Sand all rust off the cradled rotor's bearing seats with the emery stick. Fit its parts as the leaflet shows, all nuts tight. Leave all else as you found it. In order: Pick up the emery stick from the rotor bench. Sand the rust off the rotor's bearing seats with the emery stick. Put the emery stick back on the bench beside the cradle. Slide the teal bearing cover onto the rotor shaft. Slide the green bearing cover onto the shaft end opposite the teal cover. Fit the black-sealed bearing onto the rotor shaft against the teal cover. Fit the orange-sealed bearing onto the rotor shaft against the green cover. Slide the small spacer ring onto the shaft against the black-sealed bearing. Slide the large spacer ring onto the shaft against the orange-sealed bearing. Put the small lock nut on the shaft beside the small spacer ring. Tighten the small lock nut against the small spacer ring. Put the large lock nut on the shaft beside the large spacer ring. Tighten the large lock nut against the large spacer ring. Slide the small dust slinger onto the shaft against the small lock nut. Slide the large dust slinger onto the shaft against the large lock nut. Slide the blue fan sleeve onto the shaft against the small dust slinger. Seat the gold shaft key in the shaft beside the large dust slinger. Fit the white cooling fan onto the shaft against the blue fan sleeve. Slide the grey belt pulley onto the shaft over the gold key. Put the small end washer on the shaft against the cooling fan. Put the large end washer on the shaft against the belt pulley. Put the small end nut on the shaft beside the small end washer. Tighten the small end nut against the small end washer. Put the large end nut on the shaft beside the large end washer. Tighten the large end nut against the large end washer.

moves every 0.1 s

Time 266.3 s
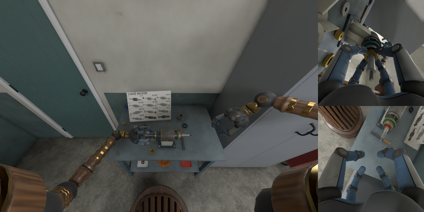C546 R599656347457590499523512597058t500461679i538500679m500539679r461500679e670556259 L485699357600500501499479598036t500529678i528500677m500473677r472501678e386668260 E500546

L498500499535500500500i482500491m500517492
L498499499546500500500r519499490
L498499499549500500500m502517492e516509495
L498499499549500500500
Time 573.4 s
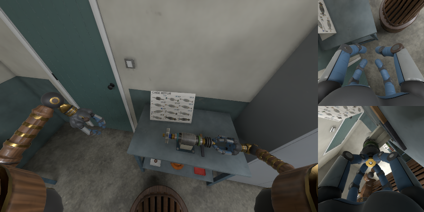C546 R606700342401499516484499401027t500476678i523499677m499524678r475497679e655631255 L401656345543591500526488404042t500531679i531500679m500469679r469500679e343626250 E500546

R499500499518500497500t500499499i502501499m500502499r499501499e487521488
R499499499537500493500t500498499i503500500m500503499r498501499
R500499499548500491500t500497500
R500499499551500491500
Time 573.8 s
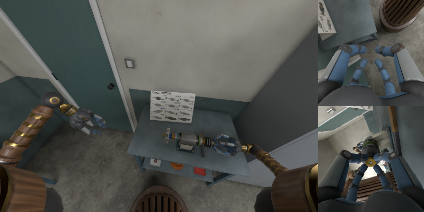C546 R606700342401500516485537408032t500474677i525500677m499526677r473498678e649640249 L401656345542591500526488404042t500531679i531500679m500469679r469500679e343626250 E500546

R499500499551500492500i502500501m501502501r499501500e484519495
R499499499551500491500t500498501i503500501m501502501r498501501
R500499500551500491500m501502501r498501501e486515497
R500499499550500491500t500498501i503501501
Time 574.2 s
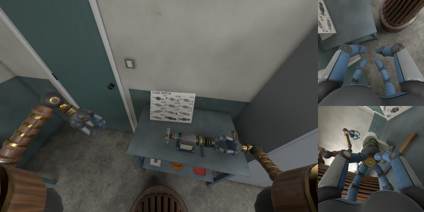C546 R606700342401500516495596471037t500471678i528499678m500528678r471499678e643648246 L401656345542591500526488404042t500531679i531500679m500469679r469500679e343626250 E500546

R500500499547500492500m500502501e491509501
R499500499544500493500t500499501r499501500
R499499499542500493500e491509502
R500499499545500492500
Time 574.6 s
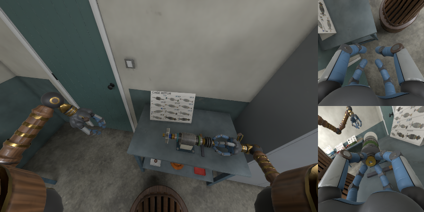C546 R606700342401499517506592538040t500470679i529500678m500530679r470500678e638652245 L401656345542591500526488404042t500531679i531500679m500469679r469500679e343626250 E500546

R500499499549500491500e488511502
R499500499551500491500
R500499500550500491500e488510504
R500499500549500491500
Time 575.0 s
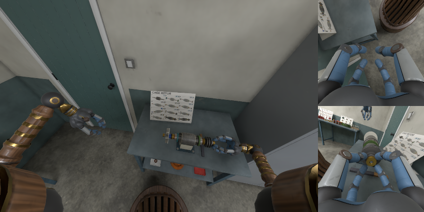C546 R606700342401500517515548587040t500470679i529500678m500530679r470500678e632658245 L401656345542591500526488404042t500531679i531500679m500469679r469500679e343626250 E500546

R500499499549500491500e490508504
R499499499548499491500
R500499499548500491500e491507504
R500500499548500492500
